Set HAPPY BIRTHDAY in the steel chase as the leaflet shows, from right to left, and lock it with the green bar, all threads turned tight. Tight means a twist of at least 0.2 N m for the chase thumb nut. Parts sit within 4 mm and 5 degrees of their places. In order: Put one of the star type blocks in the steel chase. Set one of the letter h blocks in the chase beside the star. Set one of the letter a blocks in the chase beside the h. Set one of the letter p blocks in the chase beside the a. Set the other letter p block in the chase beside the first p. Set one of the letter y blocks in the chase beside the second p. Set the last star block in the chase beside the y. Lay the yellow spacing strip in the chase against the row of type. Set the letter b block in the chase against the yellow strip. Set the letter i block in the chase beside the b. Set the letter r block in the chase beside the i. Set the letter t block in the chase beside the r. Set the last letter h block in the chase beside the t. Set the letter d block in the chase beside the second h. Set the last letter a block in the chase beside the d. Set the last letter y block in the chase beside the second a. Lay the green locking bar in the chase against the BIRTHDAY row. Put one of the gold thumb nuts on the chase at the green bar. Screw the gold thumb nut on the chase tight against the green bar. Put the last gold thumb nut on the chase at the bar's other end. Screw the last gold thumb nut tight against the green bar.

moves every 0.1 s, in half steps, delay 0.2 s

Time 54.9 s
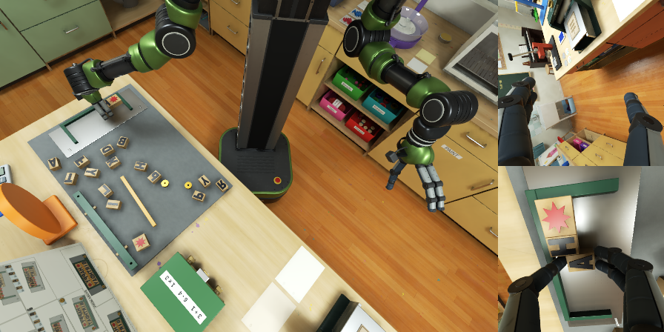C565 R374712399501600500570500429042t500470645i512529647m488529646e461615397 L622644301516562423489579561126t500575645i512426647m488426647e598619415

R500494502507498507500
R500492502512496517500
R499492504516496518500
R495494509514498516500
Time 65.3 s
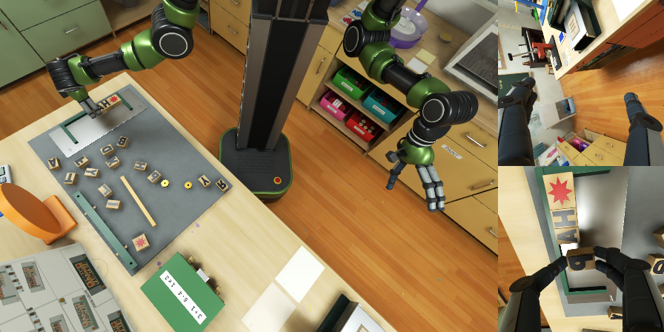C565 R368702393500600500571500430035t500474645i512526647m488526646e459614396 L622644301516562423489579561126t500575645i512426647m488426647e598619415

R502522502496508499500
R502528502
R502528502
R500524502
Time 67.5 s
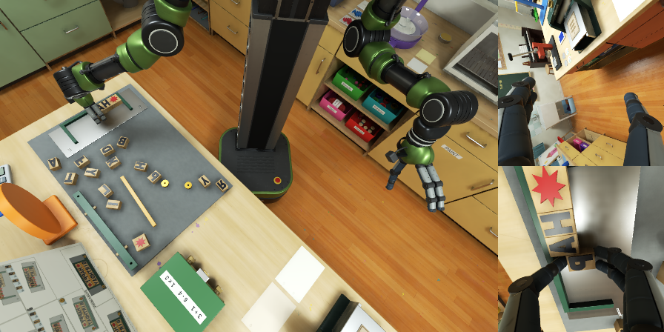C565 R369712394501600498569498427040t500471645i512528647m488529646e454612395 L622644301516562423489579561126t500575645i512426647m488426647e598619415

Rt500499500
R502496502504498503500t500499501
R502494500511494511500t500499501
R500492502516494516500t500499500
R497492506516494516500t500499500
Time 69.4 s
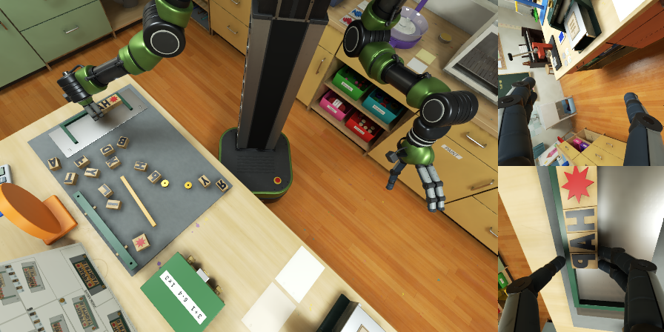C565 R364711398490599509571514431047t500468646i512532647m488532647e455612395 L622644301516562423489579561126t500575645i512426647m488426647e598619415

R511482493i500498500
R511468493i500499500
R515462490500504500500
R522464481500512500500i500501500
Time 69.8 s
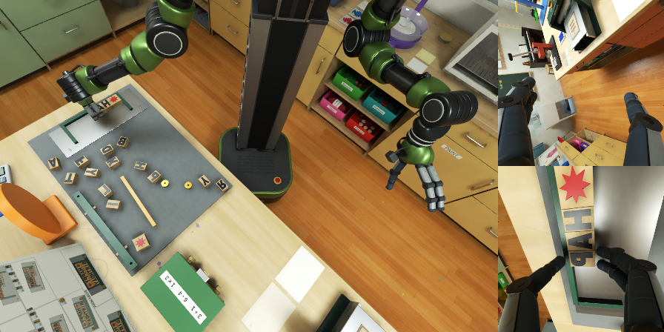C565 R365709397490599509571514431046t500468646i512530646m488531647e456613395 L621644301516562423489579561126t500575645i512426647m488426647e598619415

R540474465498524496500
R559484444493536495500
R578492428489548491500
R592496414485558490500
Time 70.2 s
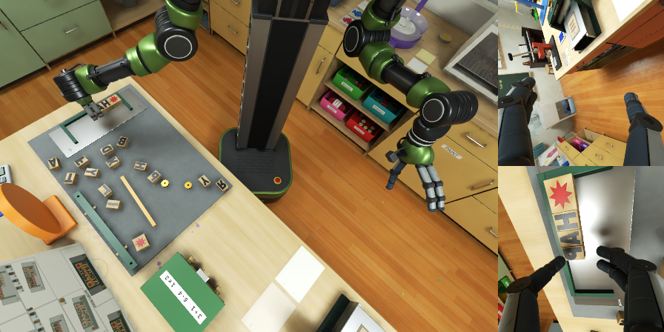C565 R370703393491599510565513425046t500468646i512531646m488531647e462615395 L622644301516562423489579561126t500575645i512426647m488426647e598619415

R599496407483562490500
R605498404485566494500
R606498402489566495500
R606498402494566497500
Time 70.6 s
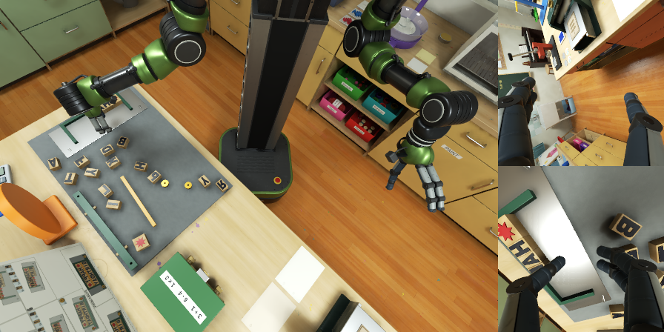C565 R385703378498600503536503407046t500468646i512531646m488531647e466616392 L622644301516562423489579561126t500575645i512426647m488426647e598619415

R606500402496566497500
R606500402498566498500
R606500402500566498500
R606498402500566498500
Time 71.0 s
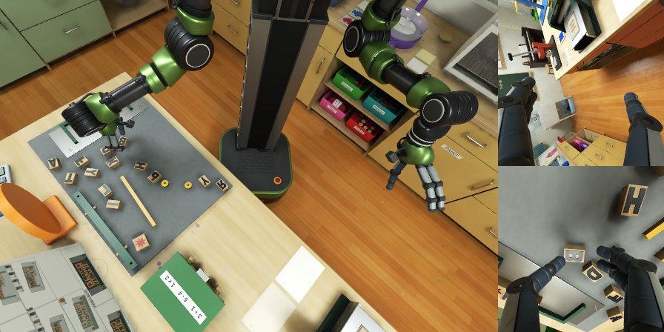C565 R404703360499600500497500400046t500468646i512531646m488531647e471617389 L622644301516562423489579561126t500575645i512426647m488426647e598619415

R603498404498564496500
R597498409498562496500
R585498421498554496500
R569496437498544498500
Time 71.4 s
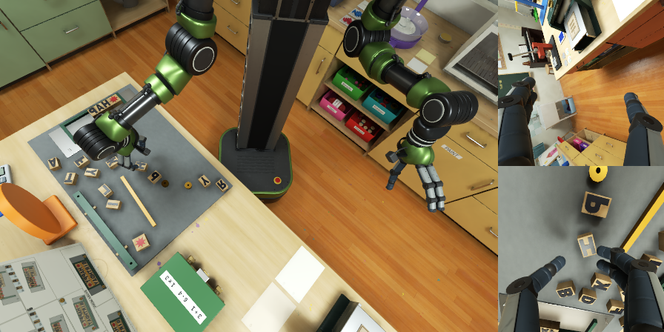C565 R422703343498600500460500408046t500468646i512531646m488531647e473616385 L622644301516562423489579561126t500575645i512426647m488426647e598619415

R547496456498530498500
R525498477498518498500
hold
hold
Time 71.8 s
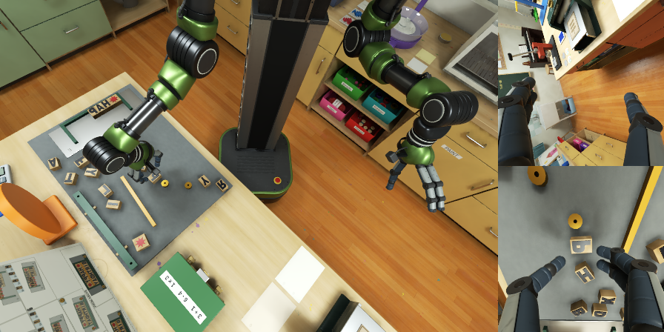C565 R433702333499600500439499421046t500468646i512531646m488531647e474616382 L622645301516562423489579561126t500575645i512426647m488426647e598619415

hold
hold
hold
R502508502
R502520502
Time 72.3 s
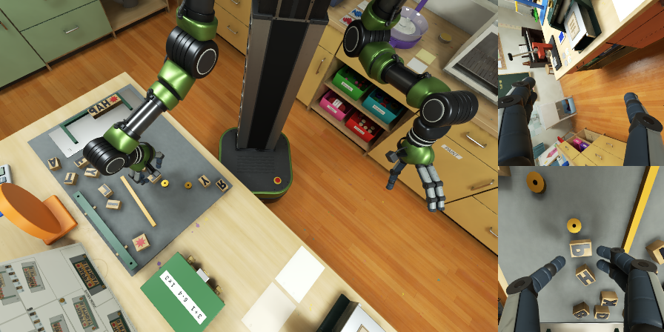C565 R433702332499600500437499422046t500468646i512531646m488531647e474616381 L622644301516562423489579561126t500575645i512426647m488426647e598619415

R502532502
R500538502
R500536502
R500528500
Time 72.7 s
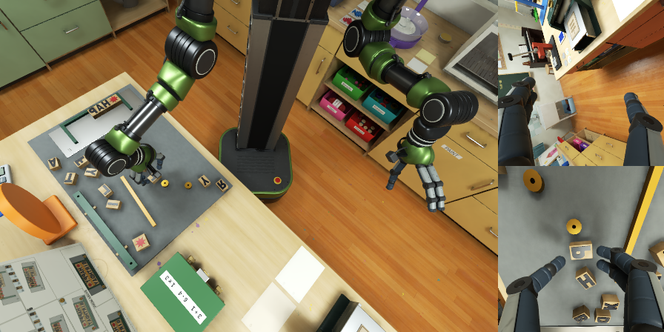C565 R434705332499600500437499422046t500468646i512531646m488531647e473616380 L622644301516562423489579561126t500575645i512426647m488426647e598619415

R500520502
R502514502
R500508502
hold
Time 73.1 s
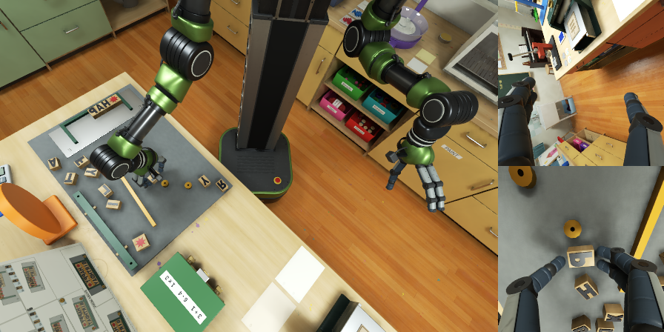C565 R433711332500600500437500422046t500468646i512531646m488531647e471614378 L622644301516562423489579561126t500575645i512426647m488426647e598619415

hold
hold
Rt500505500i500496500m500495500
hold
Rt500505500i500496500m500495500
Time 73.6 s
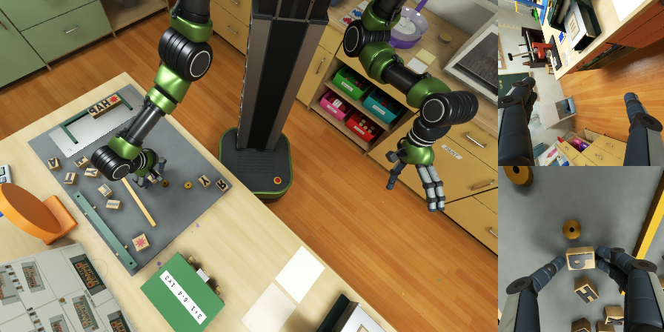C565 R433712332500600500437499422046t500468646i512531646m488531647e470614377 L622644301516562423489579561126t500575645i512426647m488426647e598619415

Rt500505500i500496500m500495500
Rt500500499i500496501m500499500
Rt500502499i500499500m500498499
Rt500507498i500497499m500495498
Rt500511497i500494498m500492498
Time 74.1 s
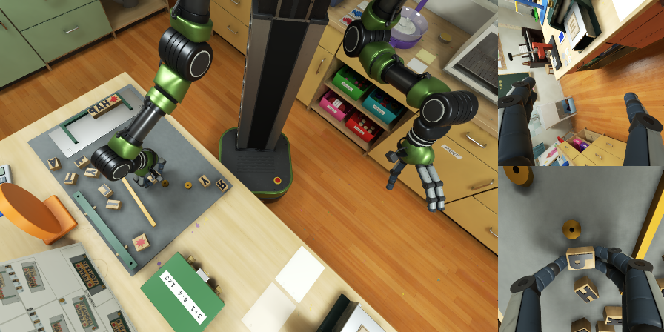C565 R433712332499600500437499422037t500472646i512527647m488527647e470614377 L622644301516562423489579561126t500575645i512426647m488426647e598619415

R502494502t500512497i500493498m500491498
R502484502i500492498
R502472502
R500460502498500500500
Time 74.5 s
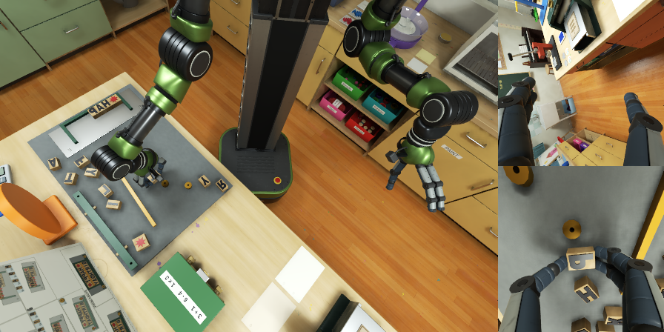C565 R433712332500600500437499422035t500474645i512527646m488526646e470614377 L622644301516562423489579561126t500575645i512426647m488426647e598619415

R497456504495498505500
R491458511489494509500
R475466525489482511500
R449474547495468509500
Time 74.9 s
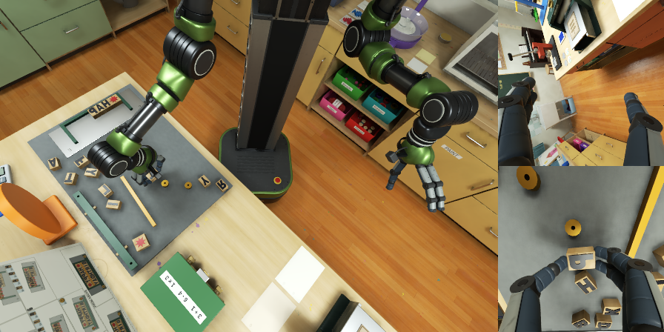C565 R433707332499600498437498422035t500474645i512527646m488526646e473616381 L622644301516562423489579561126t500575645i512426647m488426647e598619415

R423482564503454506500
R405490579506442503500
R394498586510436501500
R391502591512432497500
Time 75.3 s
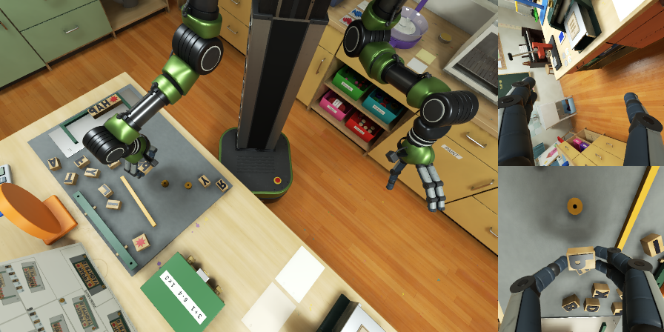C565 R426702338494600494451492413035t500474645i512527646m488526646e476617387 L622644301516562423489579561126t500575645i512426647m488426647e598619415

R389500591511432495500
R389500593509432495500
R389500593508432497500
R389498593504432501500
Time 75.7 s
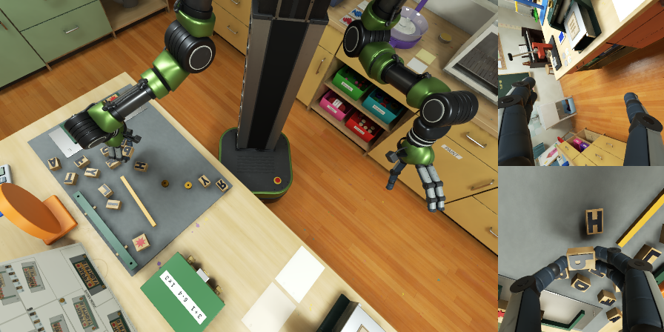C565 R410702351498600496483496402035t500474645i512527646m488526646e471616387 L622644301516562423489579561126t500575645i512426647m488426647e598619415

R389498593502432502500
R389498593501432504500
R392498588501434504500
R398498586501436504500
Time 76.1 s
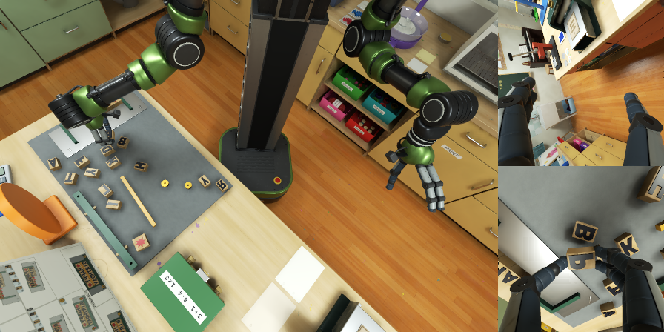C565 R388702369501600499528499404035t500474645i512527646m488526646e464615389 L622644301516562423489579561126t500575645i512426647m488426647e598619415

R411498574501444504500
R427500562500454502500
R451500543500470502500
R475500523500484502500
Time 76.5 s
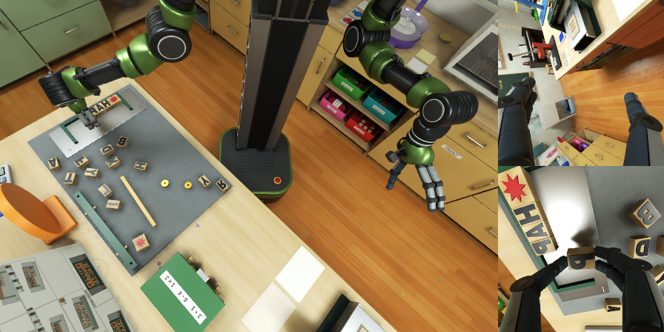C565 R370702383501600500561499421035t500474645i512527646m488526646e457613392 L622644301516562423489579561126t500575645i512426647m488426647e598619415

R491498509
R500498502500498502500
hold
hold
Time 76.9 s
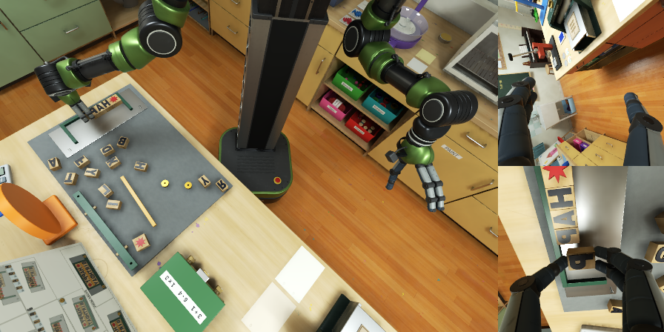C565 R363702388501600500571499430035t500474645i512527646m488526646e453612393 L621644301516562423489579561126t500575645i512426647m488426647e598619415

hold
R500508502500500498500
R498518502498500496500
R498526502498500496500
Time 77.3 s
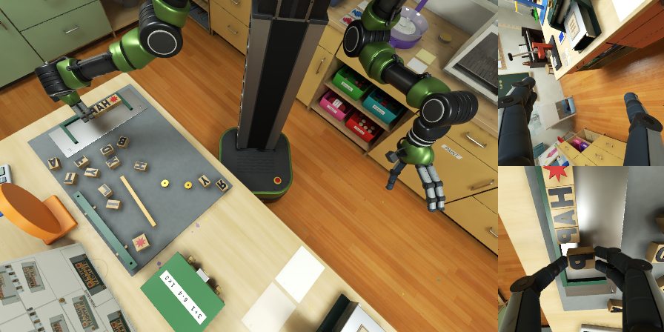C565 R363702388500600500572500430035t500474645i512527646m488526646e453612393 L622644301516562423489579561126t500575645i512426647m488426647e598619415

R500528502
R502526500500500498500
R502522500t500509498i500491497
R502516500
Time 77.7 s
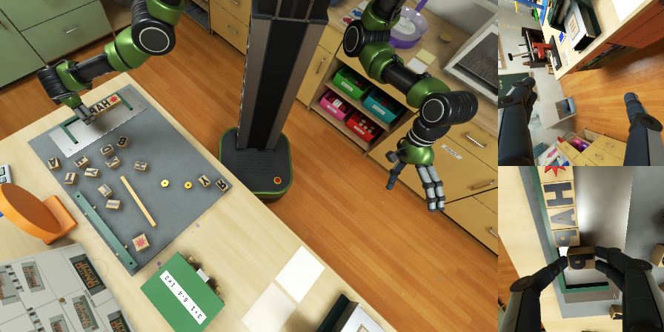C565 R363707388502600499572498430035t500474645i512527646m488526646e449610393 L621644301516562423489579561126t500575645i512426647m488426647e598619415

R502512502
R502508504
R504508503
R507506505
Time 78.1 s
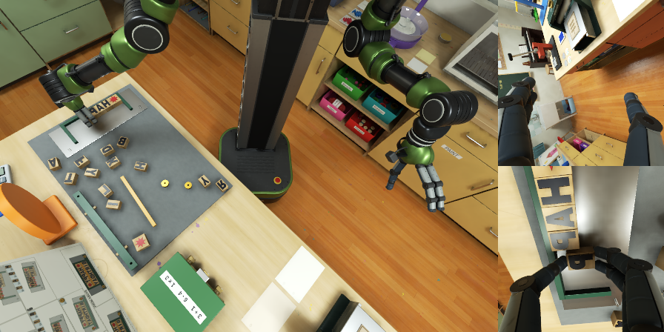C565 R363710388503600499572497430035t500474645i512526646m488526646e446608392 L622644301516562423489579561126t500575645i512426647m488426647e598619415

R505504505
hold
hold
hold
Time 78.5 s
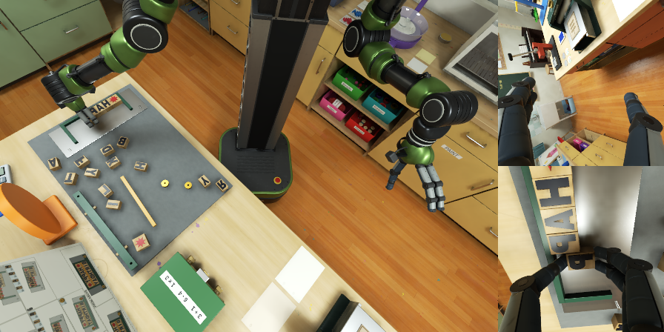C565 R363711389503600499572497430035t500474645i512526646m488526646e445608392 L622644301516562423489579561126t500575645i512426647m488426647e598619415

Rt500505499i500496499m500496499
Rt500501500i500499500m500499500
Rt500498500i500501500m500502500
Rt500497500i500503500m500503500
Rt500497500i500503500m500503500
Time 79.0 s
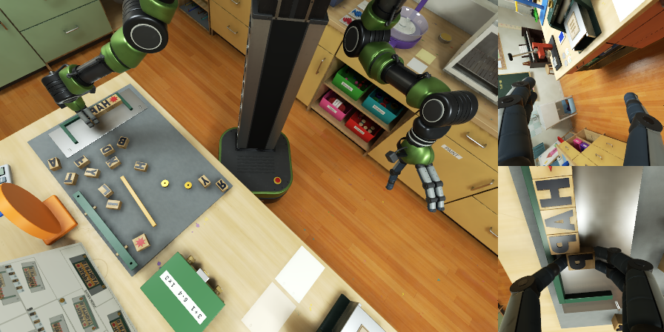C565 R363711389503600499572497430036t500473645i512527646m488526646e445608392 L622644301516562423489579561126t500575645i512426647m488426647e598619415

R502498502
Rt500498500m500502500
hold
R502496502505500505500i500501500
R502494502510500513500t500499500
R502494502515500520500
